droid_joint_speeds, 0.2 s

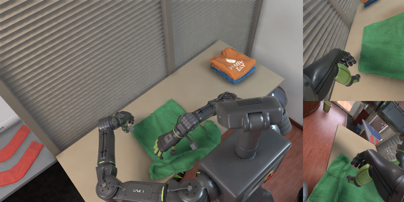R joints 55 12 -69 121 47 -77 23, 322 120 99, 3 9 -100, 34 94 10, 36, tips 15 21 125, 21 72 125, 4 73 125, -12 73 122, -27 75 109. L joints 74 41 -75 78 97 -56 -30, 577 154 86, 0 -6 -100, -51 86 -5, 36, tips 15 -21 124, 21 -73 125, 4 -73 125, -13 -73 122, -28 -75 109. Torso joints 479. Base. Camera -174 439 1290, 52 -31 -79, -63 -77 -12

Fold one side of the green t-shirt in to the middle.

[0.10, -0.42, -0.19, -0.52, 0.25, 0.12, -0.41, 0.62, 0.000, 0.000, 0.000, 0.000, 0.000, 0.000, 0.000, 0.000, 0.000, 0.000, 0.000, 0.000, 0.000, 0.000, 0.000, -0.07, -0.22, 0.06, -0.33, 0.20, -0.20, -0.68, 0.62, 0.000, 0.000, 0.000, 0.000, 0.000, 0.000, 0.000, 0.000, 0.000, 0.000, 0.000, 0.000, 0.000, 0.000, 0.000, 0.000, 0.000, 0.000, 0.00]
